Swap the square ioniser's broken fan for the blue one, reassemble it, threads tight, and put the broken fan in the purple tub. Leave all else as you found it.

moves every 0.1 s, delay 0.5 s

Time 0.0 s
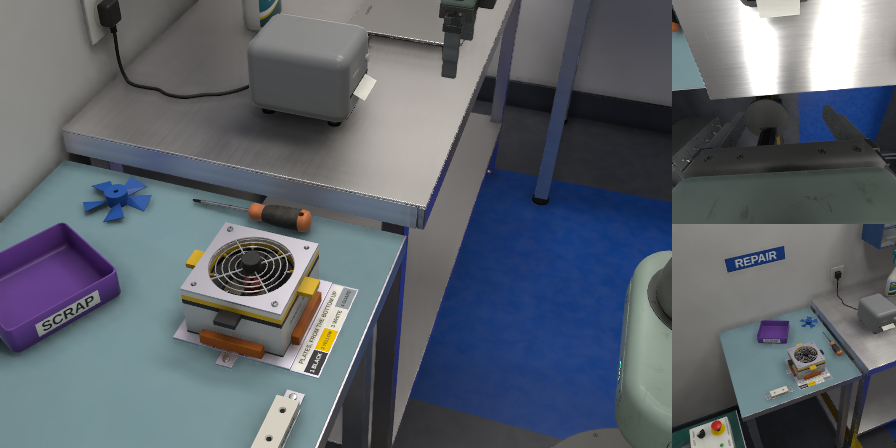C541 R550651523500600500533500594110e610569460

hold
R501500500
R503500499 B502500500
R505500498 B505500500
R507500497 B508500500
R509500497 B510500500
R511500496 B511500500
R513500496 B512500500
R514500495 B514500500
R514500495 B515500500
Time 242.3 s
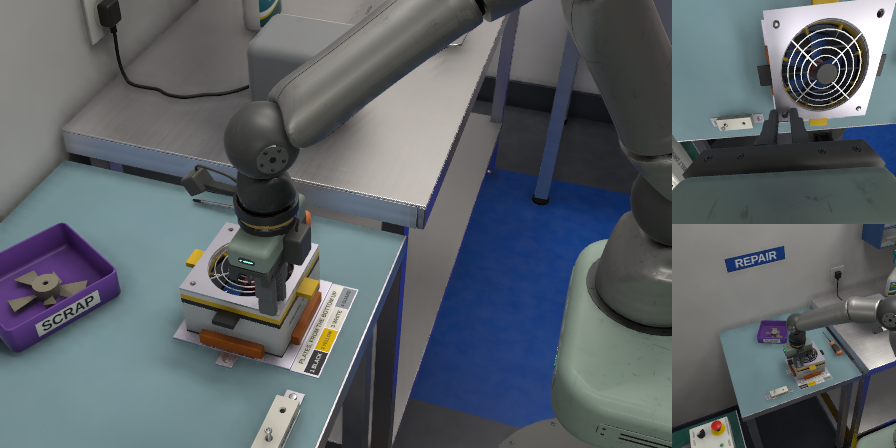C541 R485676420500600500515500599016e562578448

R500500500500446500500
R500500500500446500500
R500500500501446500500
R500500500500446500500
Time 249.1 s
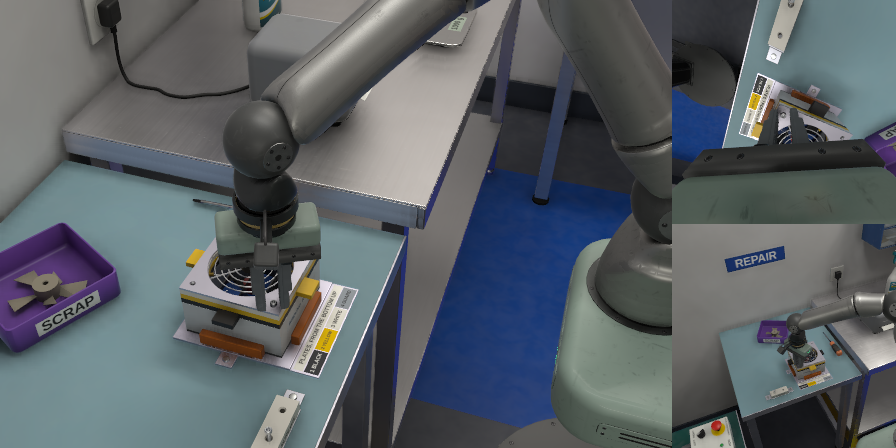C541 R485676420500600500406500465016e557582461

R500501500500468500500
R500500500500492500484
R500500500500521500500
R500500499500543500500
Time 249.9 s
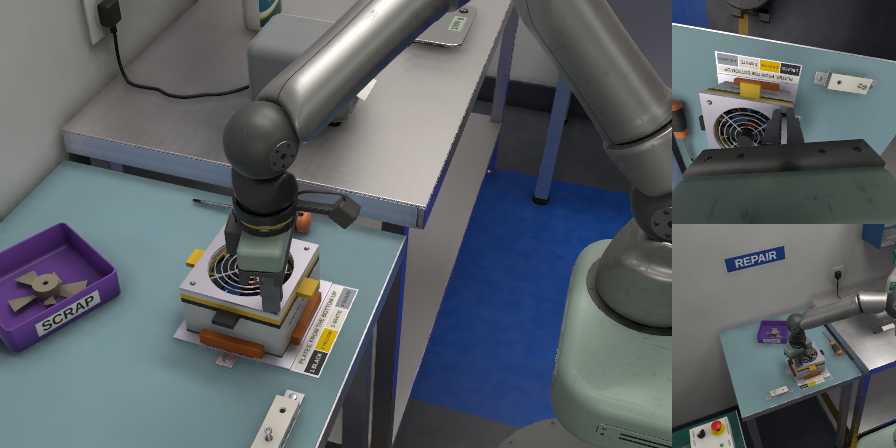C541 R485676420500600500477500403007e554587470

R500500499500554500500
R499500498500555500500
R499500498500555500500
R499500498500554500500e503496490
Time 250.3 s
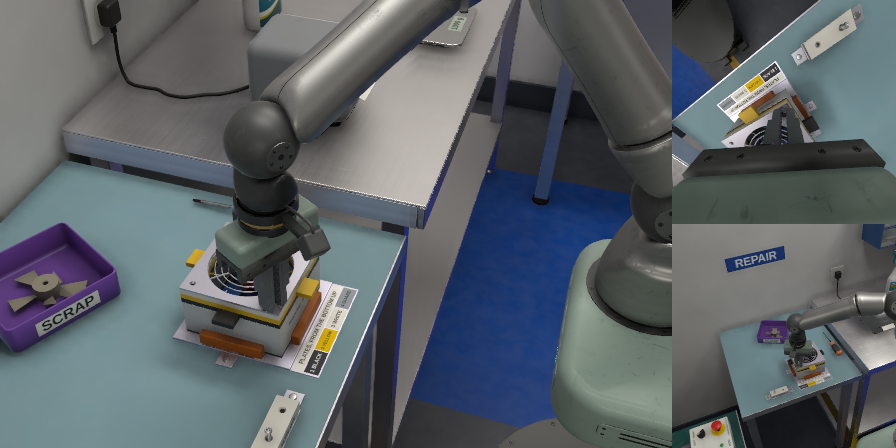C541 R485676421500600500413500450007e557583463

R499500498500555501500
R499500499500555501500
R499500499500555501500
R499500499500555501500
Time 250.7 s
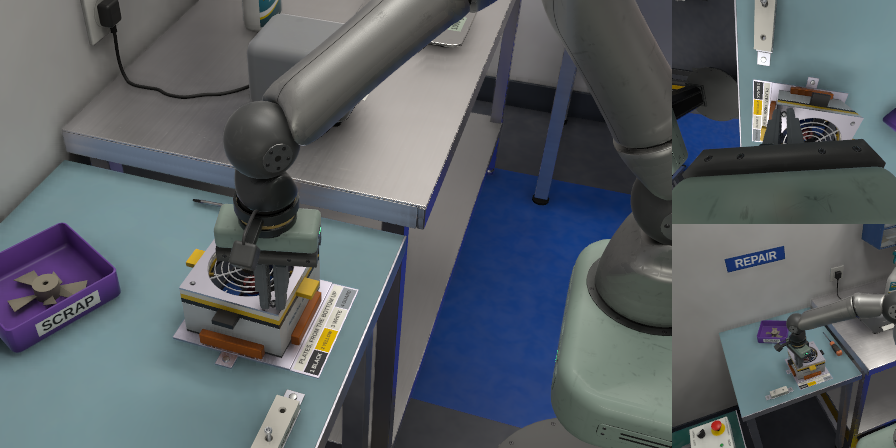C541 R485676421500600500402500521007e559581457

R499500499500555501500
R498500499500555501500
R498500499500555501500
R498500499500554501500
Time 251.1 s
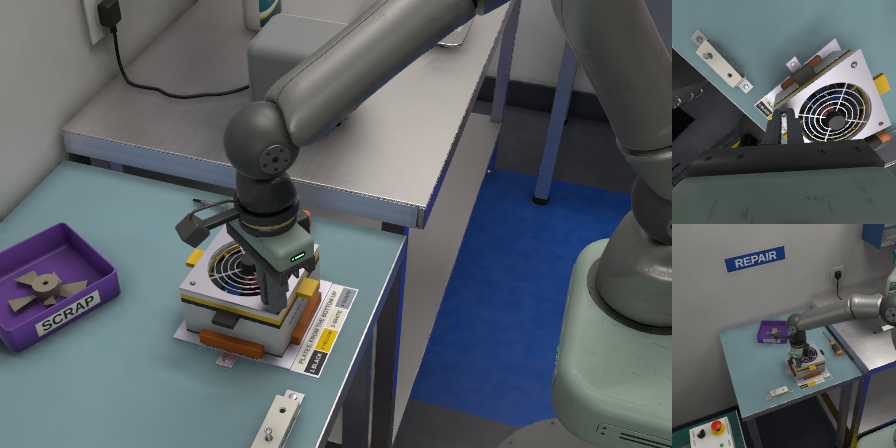C541 R485676421501600500459500591007e561579451

R499500500500555501500
R499500500500555501500
R499500500500554500500
R499500500500554500500
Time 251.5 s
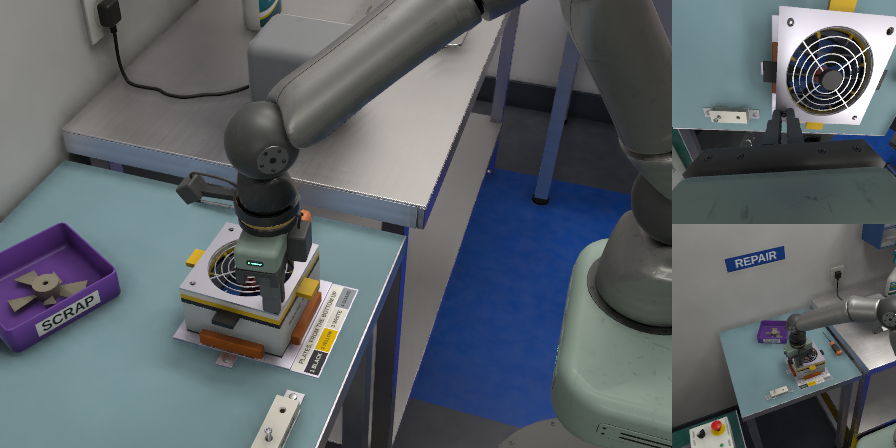C541 R485676420500600500530500595007e562578447

R499500500500555500500
R499500500500555500500
R499500500501555500500
R499500500501551500500
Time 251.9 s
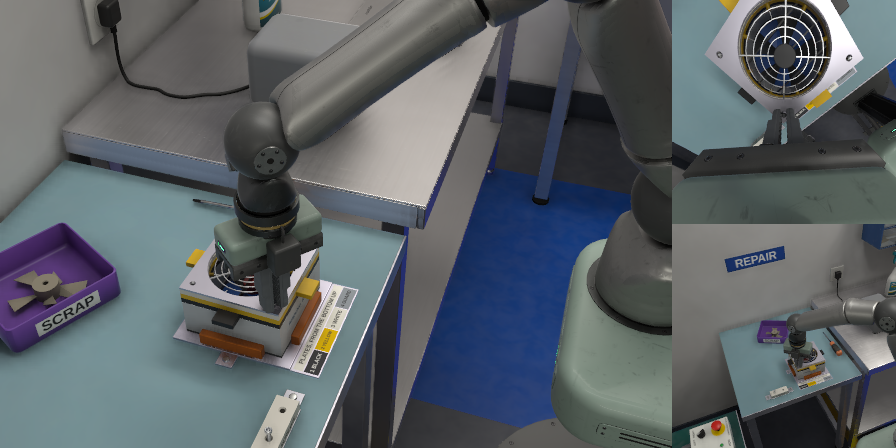C541 R485676420500600500595500532007e563578441

R500500500500531501500
R500500500500510501500
hold
hold
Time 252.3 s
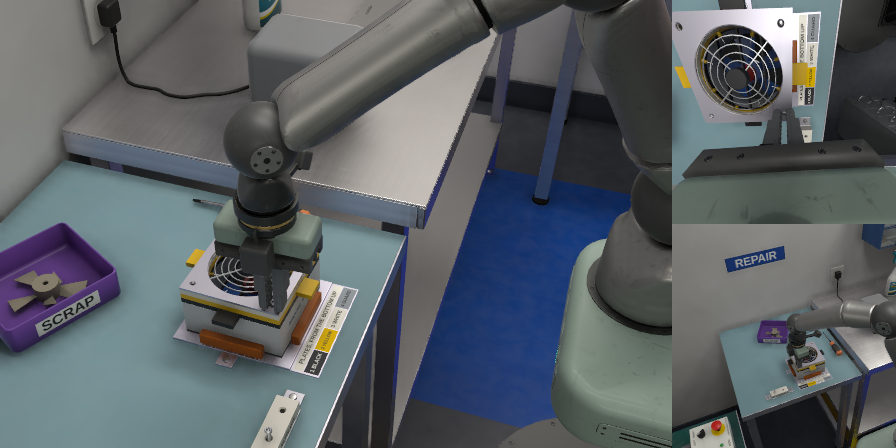C541 R485676420500600500592500461007e564578437

R500500500500477500510
R500500500500454500509
R500500500500446500500
R500500500500446500500
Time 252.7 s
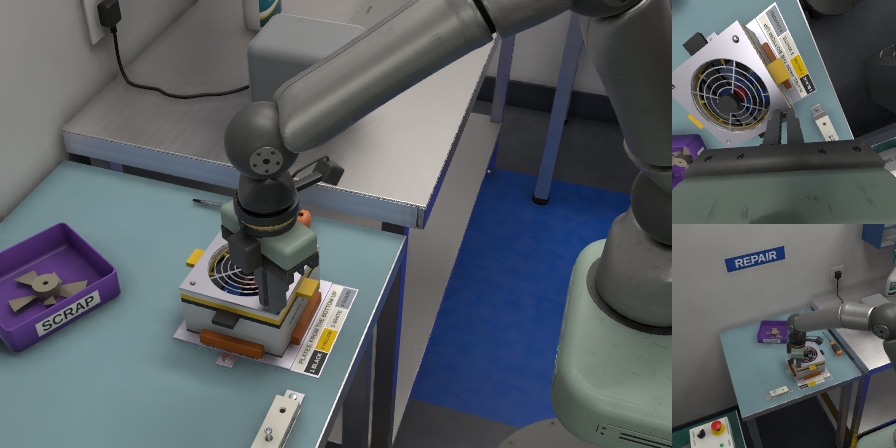C541 R485676420500600500570500429007e565578435

R500500500500446500500e497501513
R500500500500446500500
R500500500500446500500
R500500500500446500500
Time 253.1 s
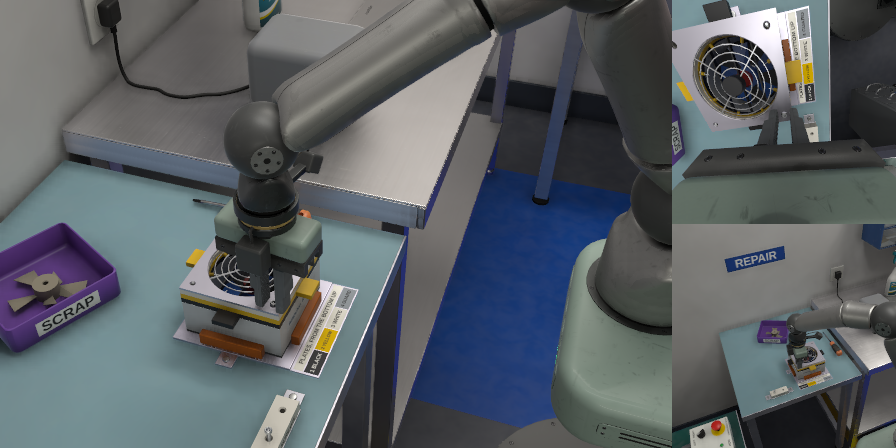C541 R485676420500600500597500477016e564578438

R500500500500446500500
R500500500500446500500
R500500500500446500500
R500500500500446500500
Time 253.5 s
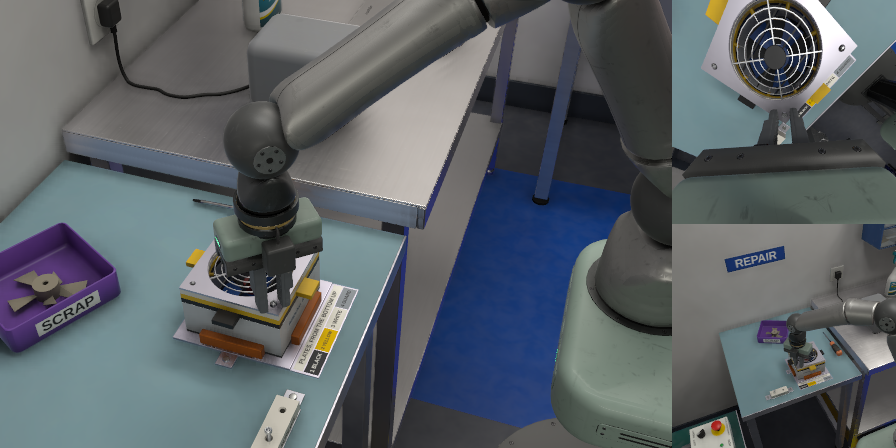C541 R485676420500600500588500547016e563578442

R500500500500445500500
R500500500500445500500
R500500500500446500500
R500500500500446500500
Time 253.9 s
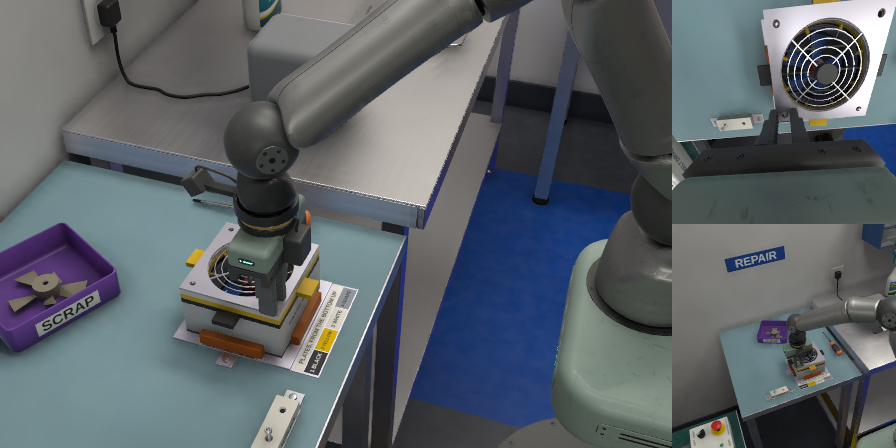C541 R485676420500600500525500597016e562578446

R500500500500446500500e495504516
R500500500500446500500
R500501501500446500500
R500500500500446500500
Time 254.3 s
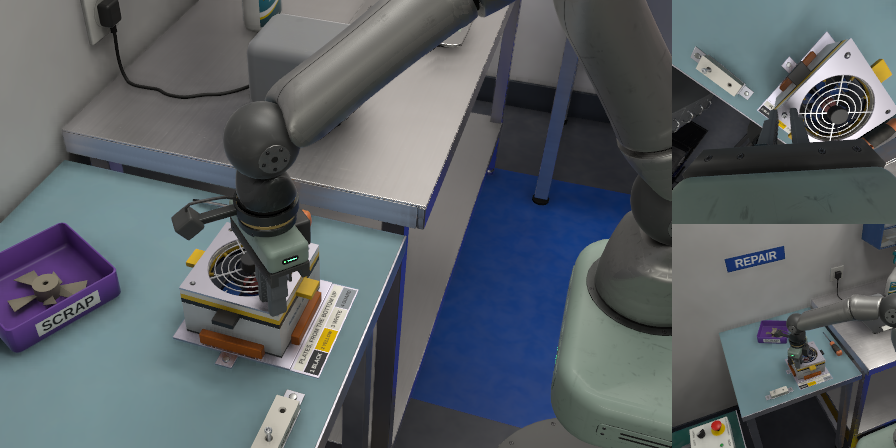C541 R485676420500600500437500577016e561579452

R500500500500446500500
R500500500500445500500
R500500500500445500500
R500500500500446500500
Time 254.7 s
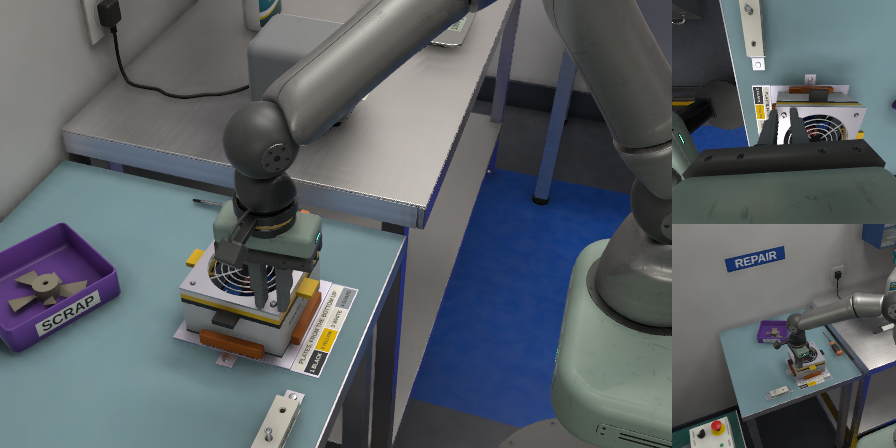C541 R485676420500600500400500505016e558581459

R500500500500446500500
R500501500500450500500
R500501500500468500500
R500500500500491500484
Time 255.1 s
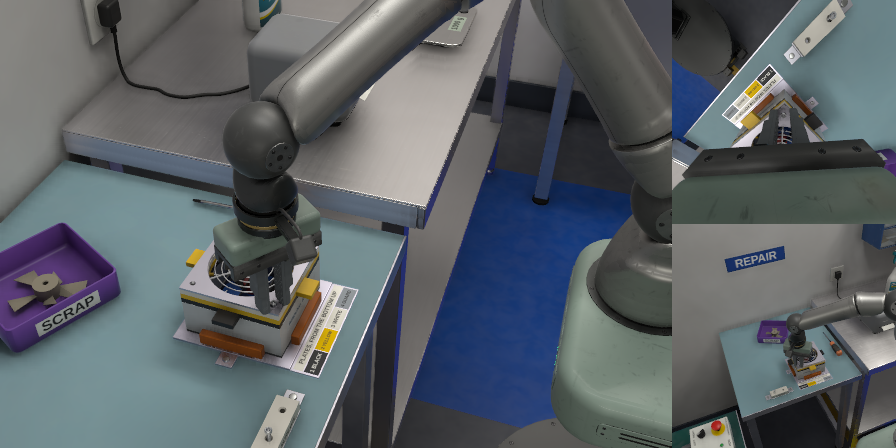C541 R485676420500600500429500430016e556584465

R500500500500520500500
R500500500500544500500e505493489
R500500499500553501500
R500500499500554501500
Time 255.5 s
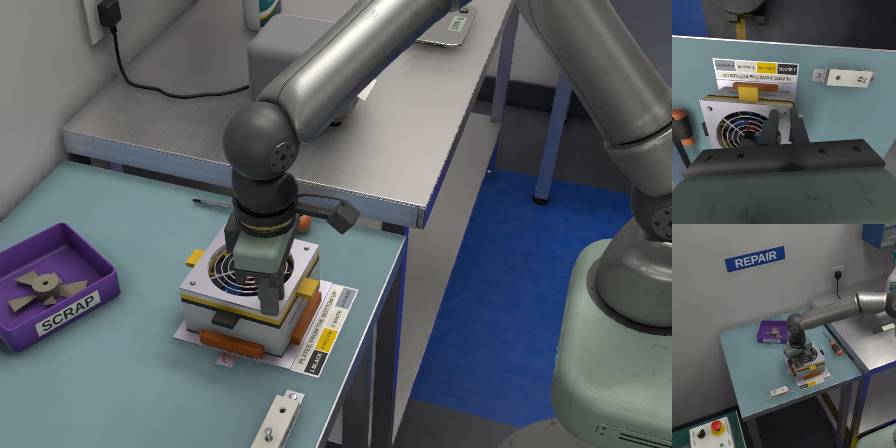C541 R485676420500600500489500401016e553587471

R500500499500555500500
R500500499499555500500
R500500499500554500500
R499500499500554500500
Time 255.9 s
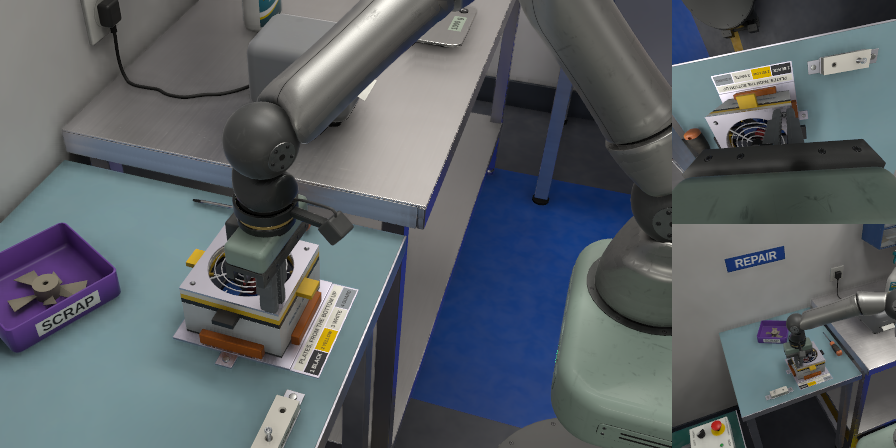C541 R485676421500600500450500414007e554586468

R499500499500554500500
R499500499500555500500
R499500499500555501500
R499500499500554501500
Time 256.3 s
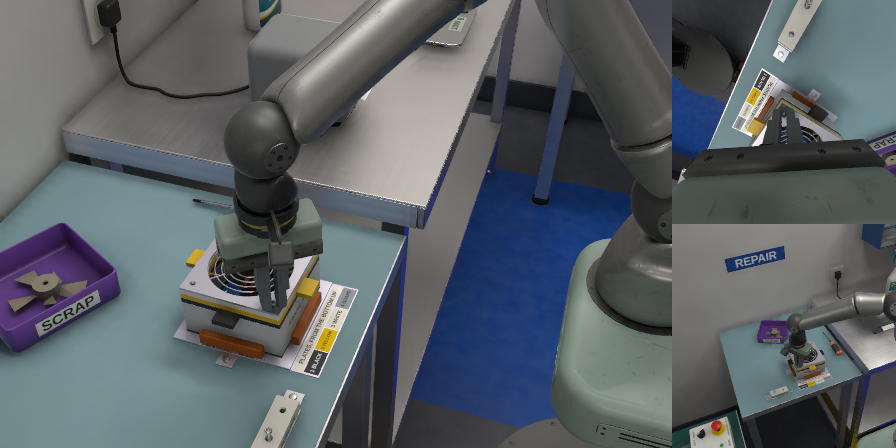C541 R485676421500600500402500480007e557582461

R499500499500554500500
R499500499500554500500
R499500499500555501500
R499500499500555501500
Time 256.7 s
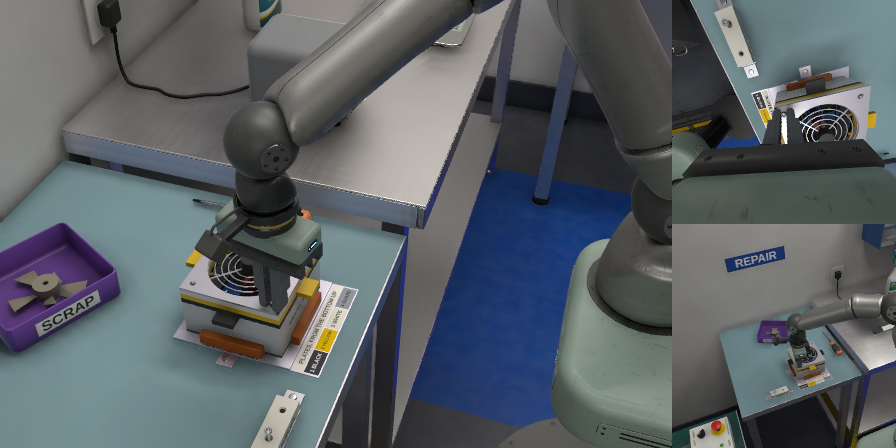C541 R485676421500600500419500559007e560580455

R499500499500554500500
R499500499500554500500
R499500499500555500500
R499500500500555500500
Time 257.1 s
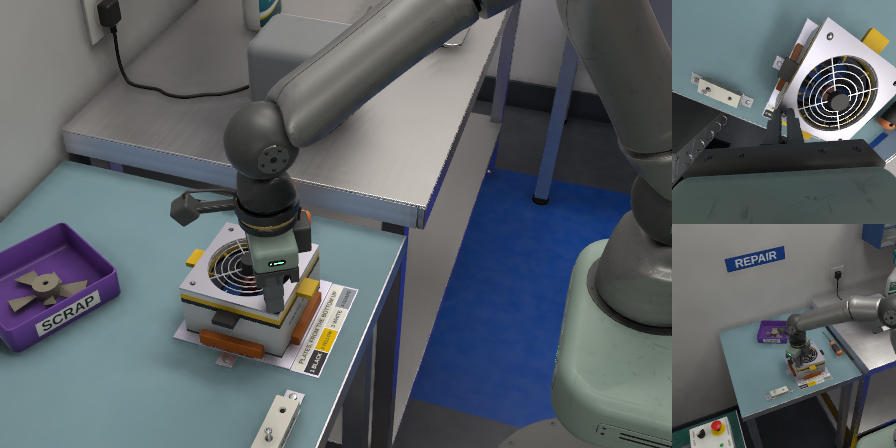C541 R485677420500600500499500600007e562578448

R499500500500554500500
R499500500501554500500e502500493
R499500500501555500500
R499500500500555500500
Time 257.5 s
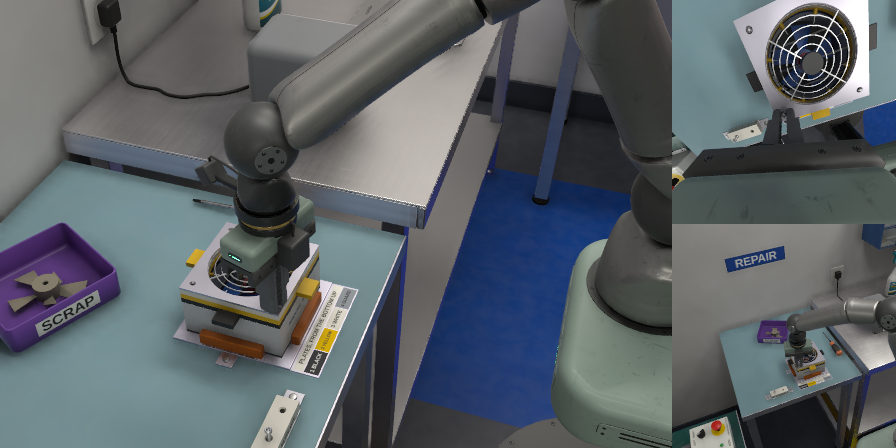C541 R485677420500600500566500575007e563578444

R499500500500554501500
R499500500500550501500
R500500500500532500500
hold
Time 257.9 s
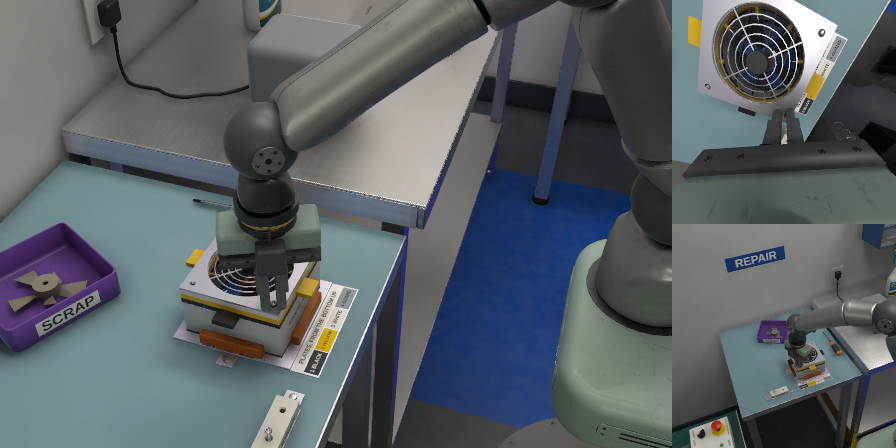C541 R485677420500600500600500501007e564578440

hold
hold
R500500500500477500510
R500500500500454500509
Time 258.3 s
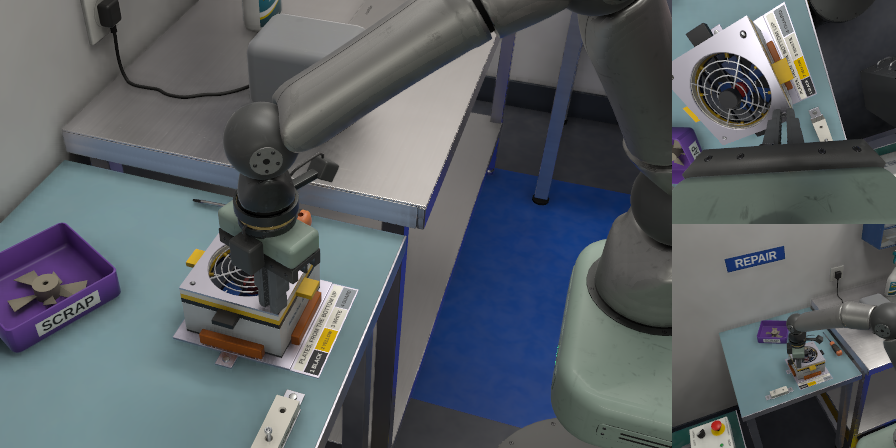C541 R485677420500600500573500432007e565578436

R499500500500446500500
R500500500500446500500
R500500500500446500500
R500500500500445500500
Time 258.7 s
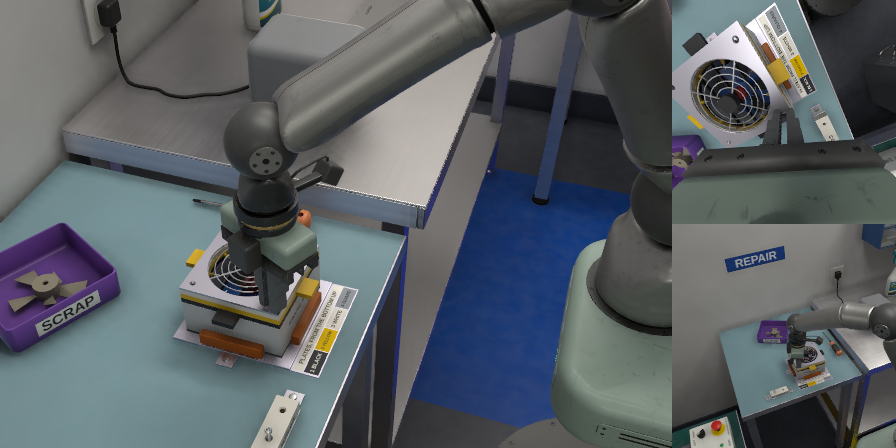C541 R485677420500600500579500439017e565578436

R500500500500445500500
R500500500500446500500
R500500500500446500500
R500500500500445500500
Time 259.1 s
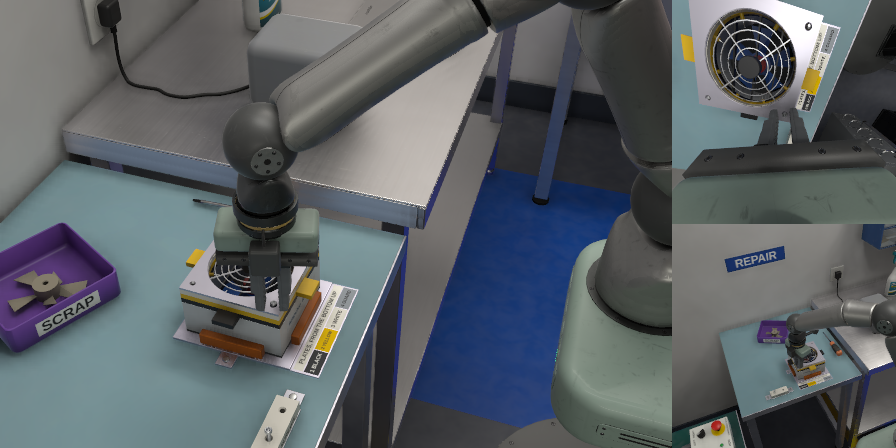C541 R485676420500600500598500517016e564578440

R500500500500445500500
R500500500500446500500
R500500500500446500500
R500500500500446500500
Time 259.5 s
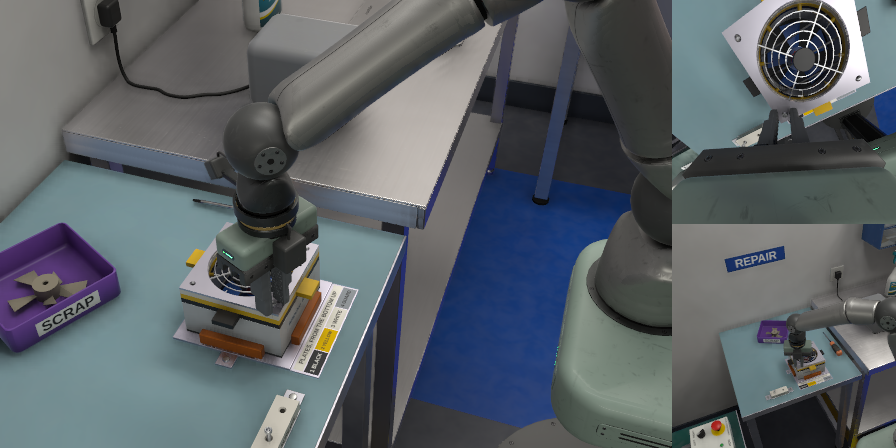C541 R485677420500600500562500578016e563578443

R500500500500446500500e495503515
R500500500500446500500
R500500501500445500500
R501500500500446500500
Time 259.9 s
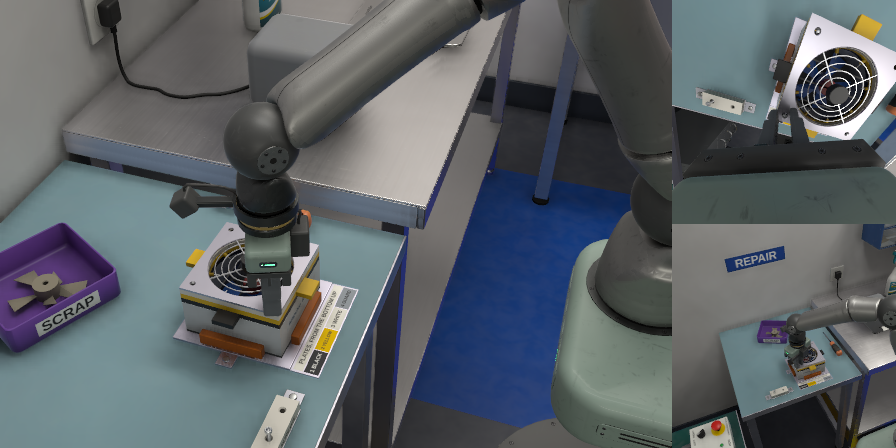C541 R485676420500600500484500599016e562579448

R500501500500446500500
R500501500500446500500
R500500500500445500500
R500500500500445500500
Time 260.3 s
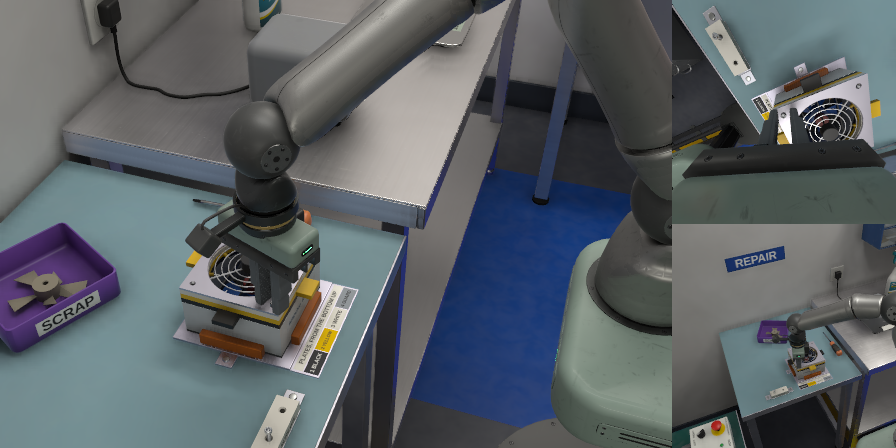C541 R485676420500600500416500554016e560580454

R500500499500446500500
R500500500500446500500
R500500500500446500500e492510519
R500500500500449500500
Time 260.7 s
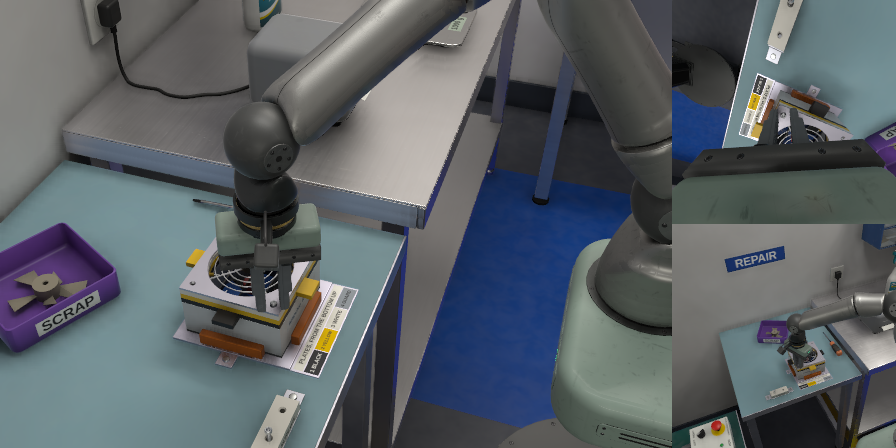C541 R485677420500600500407500464016e557582462

R500500500500468500500
R500500500500492500484
R500500500500520500500
R500500499500544500500
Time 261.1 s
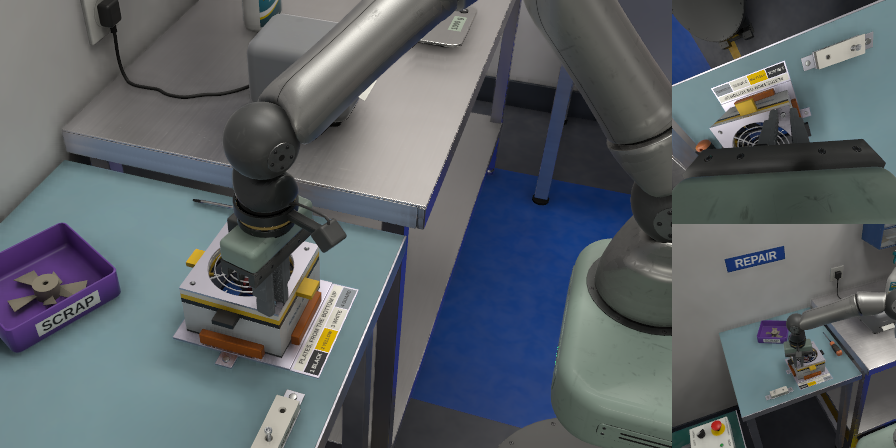C541 R485676420500600500454500411016e555585466

R500500499500553500500
R500501499500555500500
R500501499500555501500
R500501499500555500500
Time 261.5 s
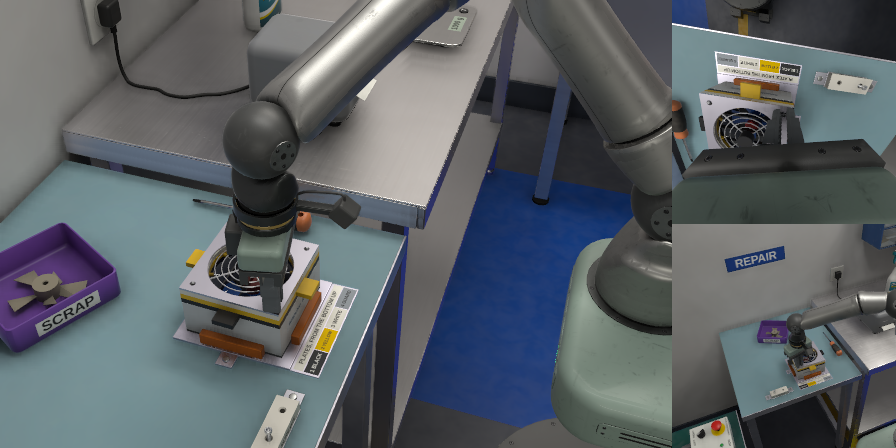C541 R485676420500600500478500403007e554587470

R499501499500555500500
R499501499500555500500
R499501499500554500500
R499501499500554500500
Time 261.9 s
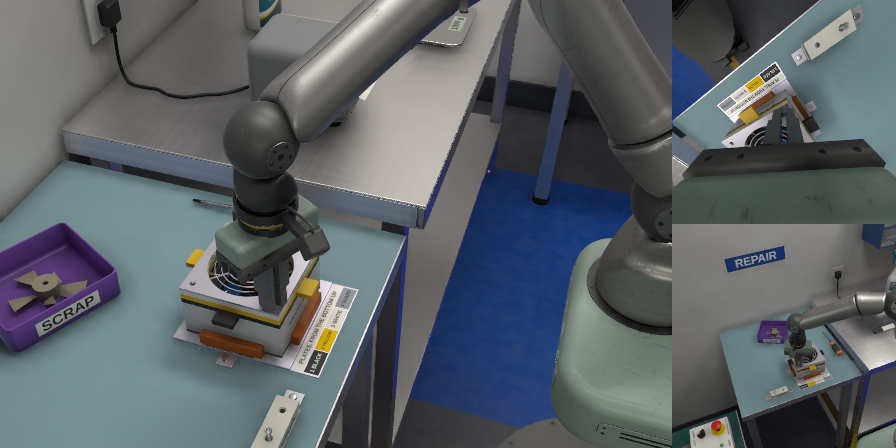C541 R485676421500600500419500441007e556584465

R499501499500555500500
R499501499500555500500
R499501499500555501500
R499501499500555501500
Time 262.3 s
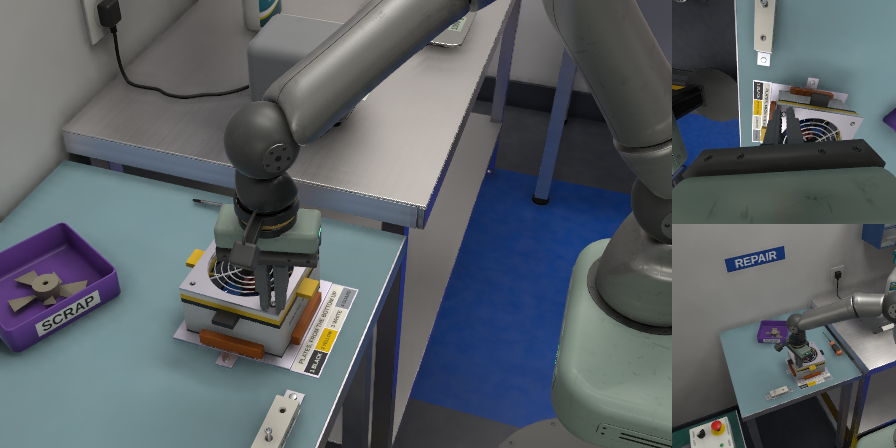C541 R485676421500600500402500521007e559581458

R499501499500555500500
R499501499500554500500
R499501499500555500500e502500492
R499501499500555501500
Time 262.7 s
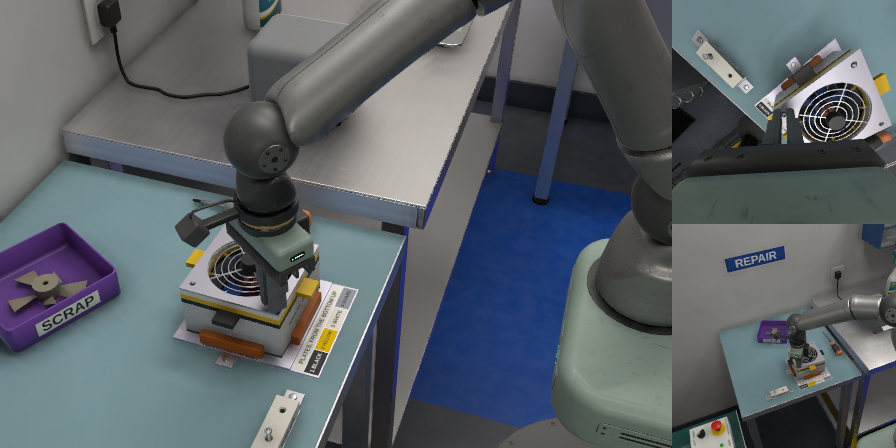C541 R485676421500600500450500586007e560579452

R499501499500554501500
R499501499500554500500
R499501500500555500500
R499501500500555500500
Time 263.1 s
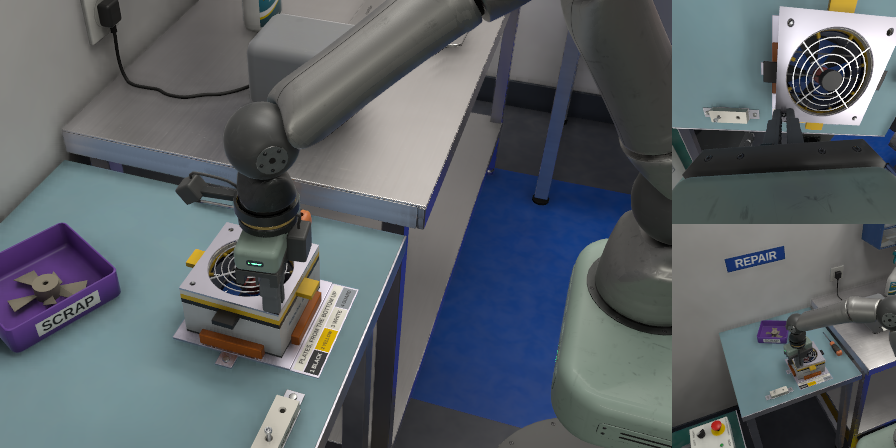C541 R485676420500600500540500592007e562578446

R499500500500555501500
R499500500500555501500
R499501500500555500500
R499501500500551500500
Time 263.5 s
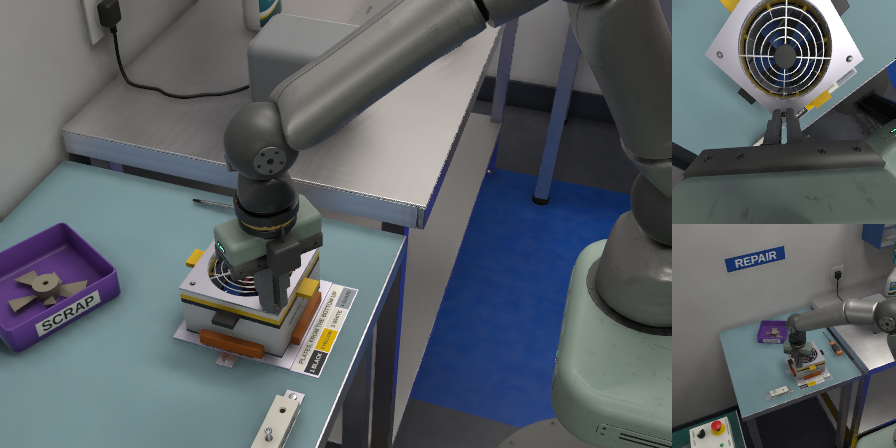C541 R485676420500600500595500532007e563578441

R499500500500531500500
R500500500500511500500
hold
hold
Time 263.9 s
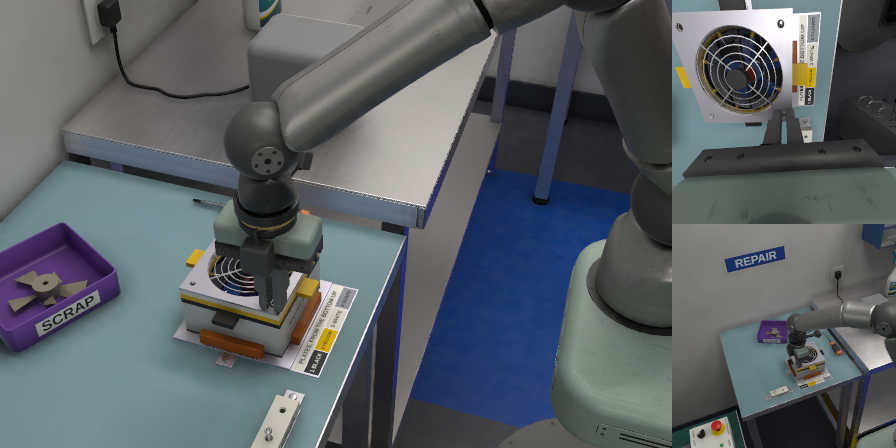C541 R485677420500600500587500451007e564578436

R500500500500476500510
R500500500500453500509
R500501500500446500500
R500501499500446500500
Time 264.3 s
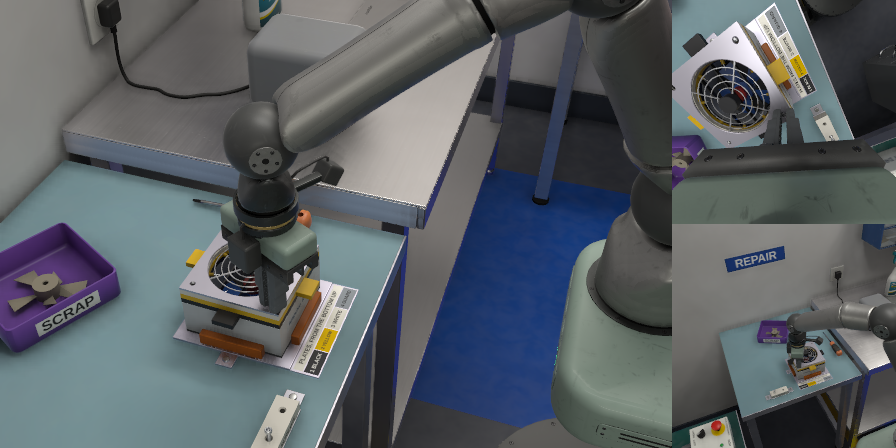C541 R485677420500600500570500428007e565578435

R500500500500446500500
R500500500500446500500
R500500500500446500500
R500500500500446500500
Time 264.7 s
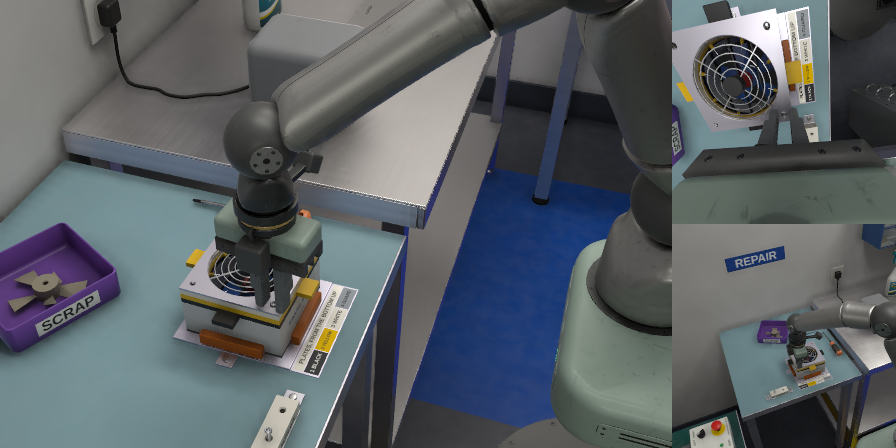C541 R485677420500600500594500467016e564578437

R500500500500445500500
R500500500500445500500e496501514
R500500500500446500500
R500500501500446500500
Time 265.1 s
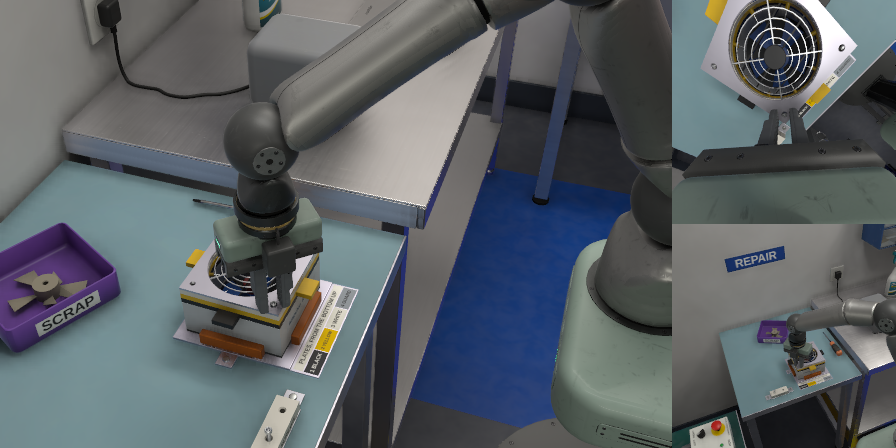C541 R485677420500600500583500556016e563578442

R500500500500446500500
R500500500500446500500
R500500500500446500500
R500501500500446500500
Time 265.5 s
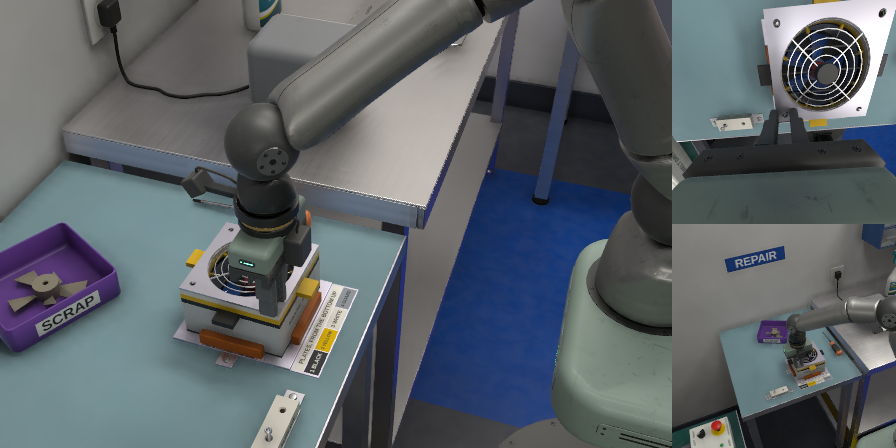C541 R485677420500600500515500599016e562578447

R500500500500446500500
R500500500501445500500
R500500500501445500500
R500500500500446500500
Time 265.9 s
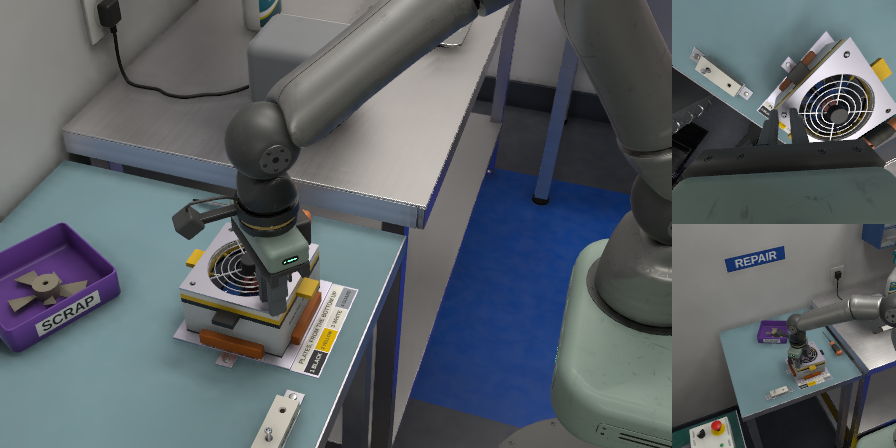C541 R485677420500600500437500577016e560579452

R500500500500446500500
R500501500500446500500e493508518
R500500500500446500500
R500500501500450500500
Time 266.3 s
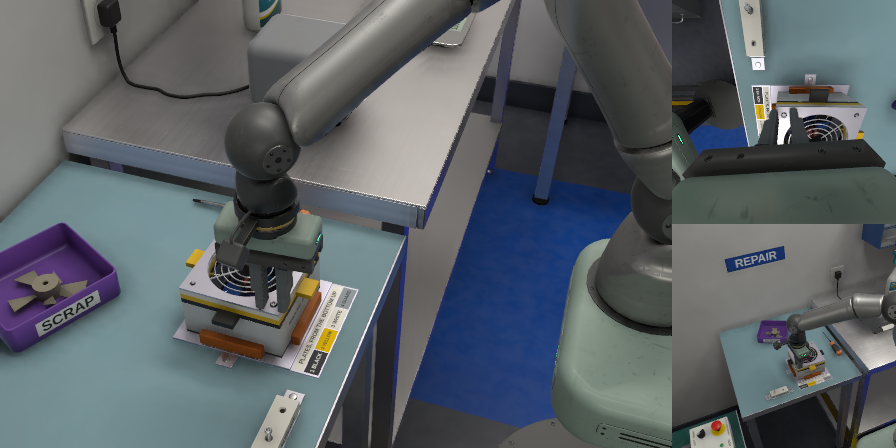C541 R485677420500600500401500515016e559580456

R500500500500468500500
R500500500500491500484
R500500499500520500500
R500500499500544500500
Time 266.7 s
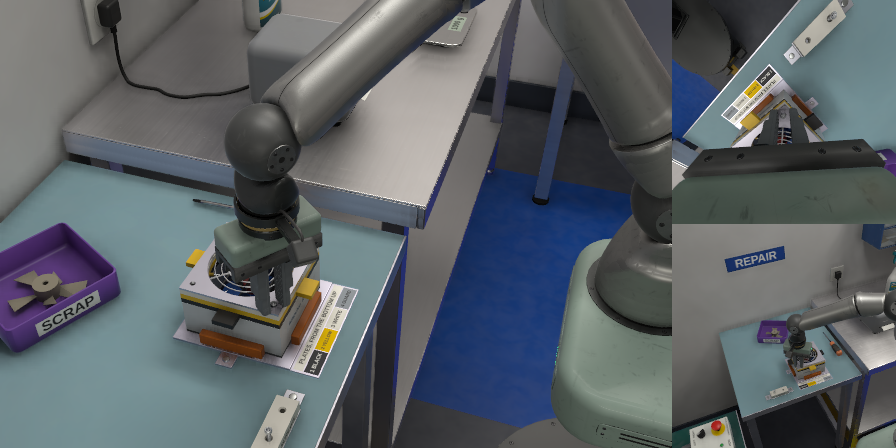C541 R485677420500600500429500430016e556584465

R500500499500553500500
R499500499500555500500
R499500499500555500500
R499500499500555500500
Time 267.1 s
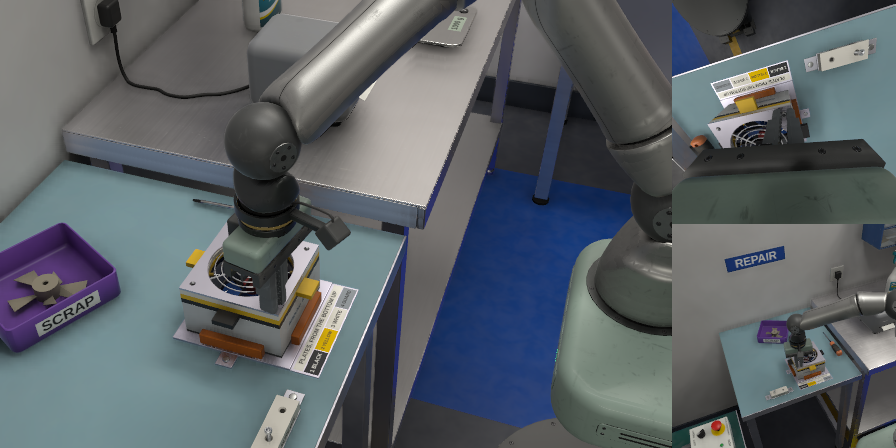C541 R485677421500600500447500415007e555585467

R499500499500555500500
R499500499500555500500
R499500499500555501500
R499500499500555501500
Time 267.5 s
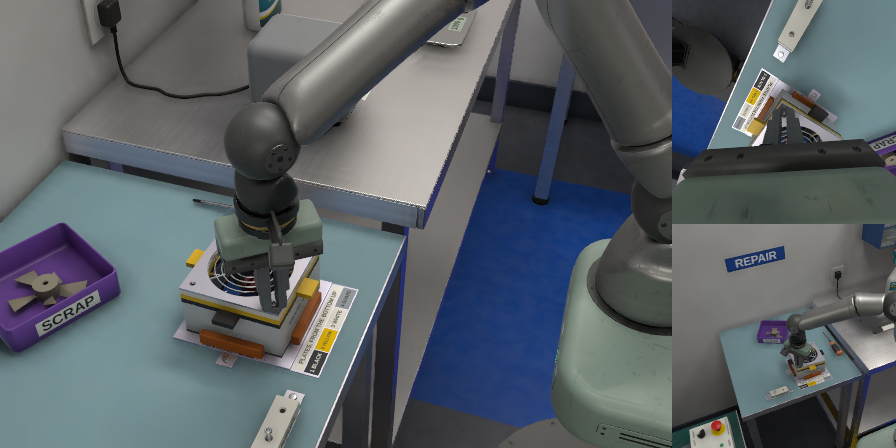C541 R485677421500600500401500489007e558581459

R499500499500555501500
R499500499500555501500
R499500499500555500500
R499500499500555500500
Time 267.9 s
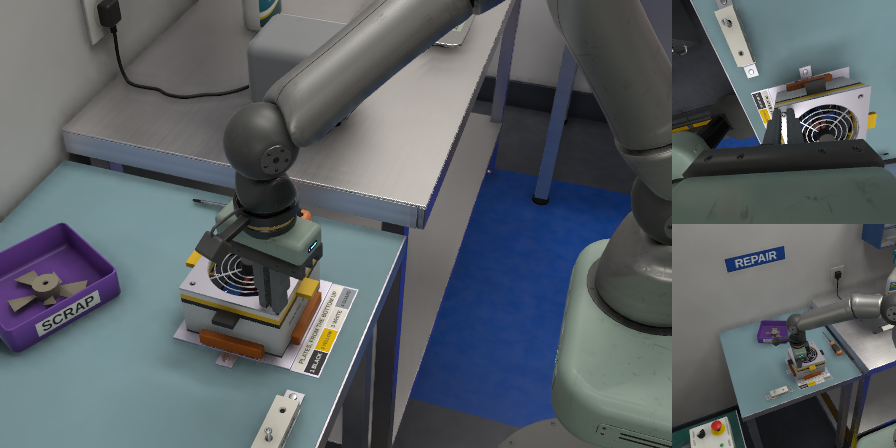C541 R485677421500600500425500566007e560580453

R499500499500555501500
R499500499500555501500
R500500499499556500500
R500500499499556500500
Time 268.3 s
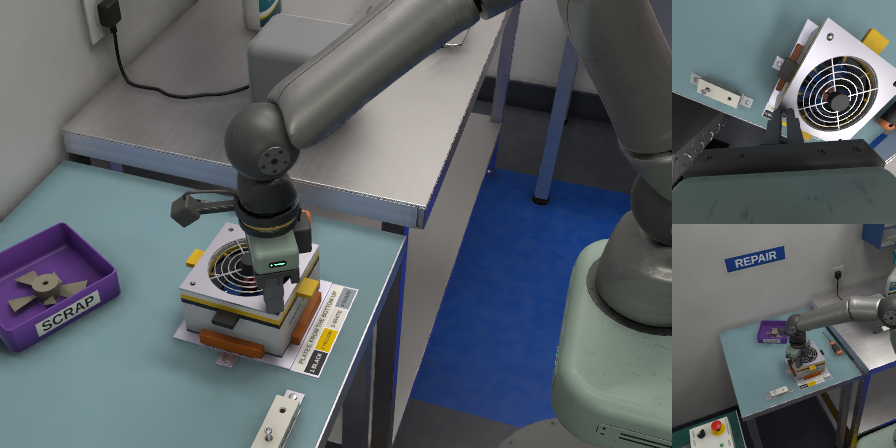C541 R485677420500600500489500599007e561579449

R500500499500555500500e502499493
R499500499500555500500
R499500499500556501500
R499500499500555501500
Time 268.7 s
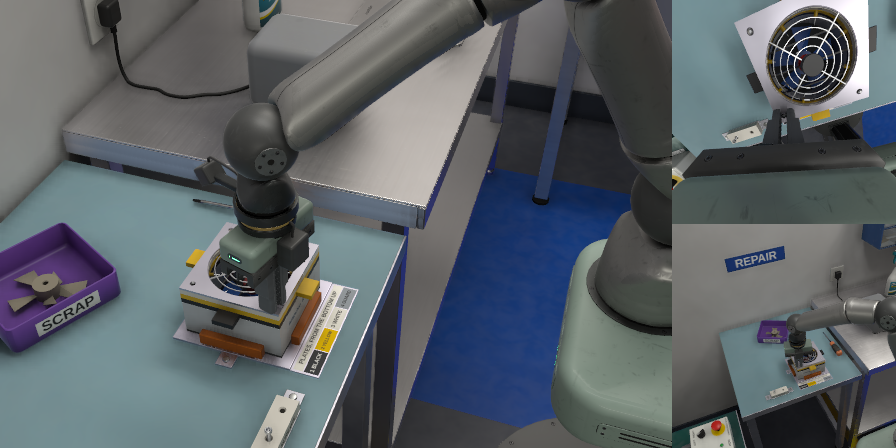C541 R485677421500600500573500568008e563578443

R499500499500555501500
R499500500500551500500
R500500500500532500500
R500500501500512500500
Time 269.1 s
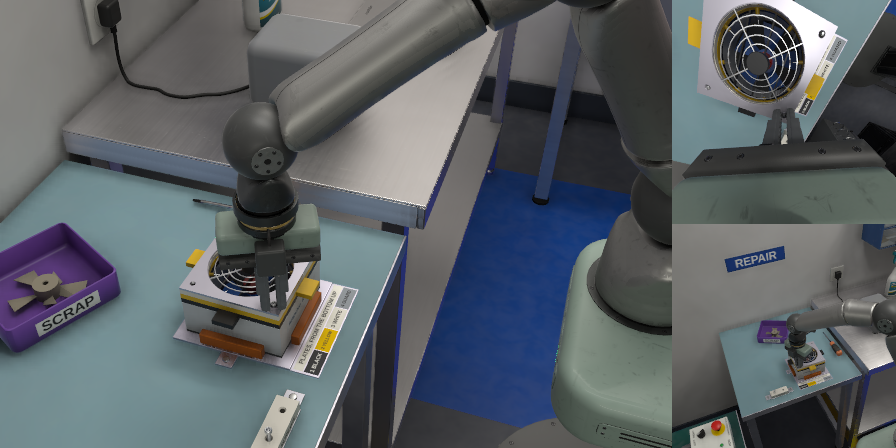C541 R485677420501600500600499502008e563578440

hold
hold
R500500500
hold
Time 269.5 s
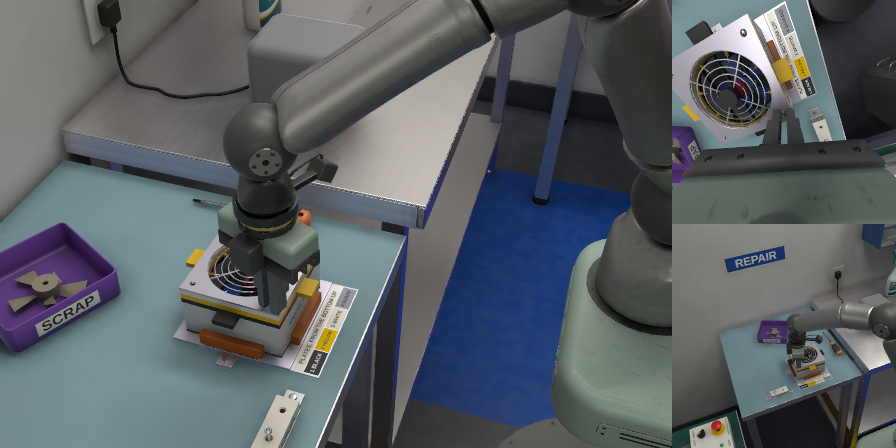C541 R485677420500600500574500432008e564578435

R500500500500500500510
R500500500500500500509
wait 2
R500496496
R500488490
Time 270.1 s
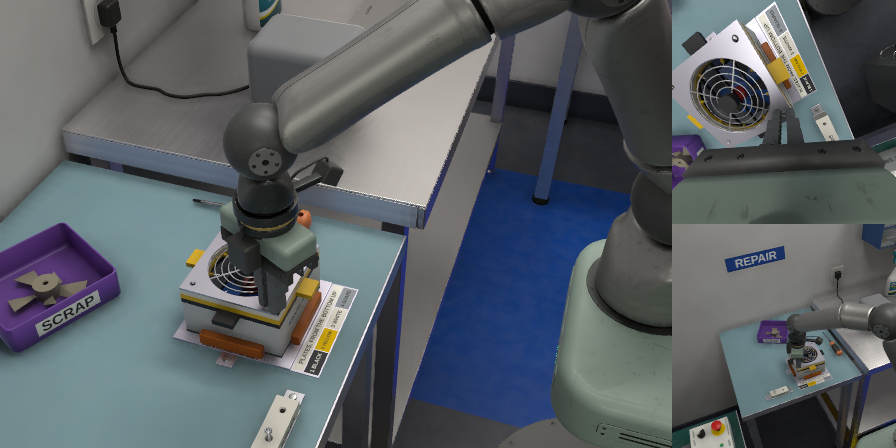C541 R485677420500600500570500429010e565578435

R500489478
R500500464
R500511460
R500515468
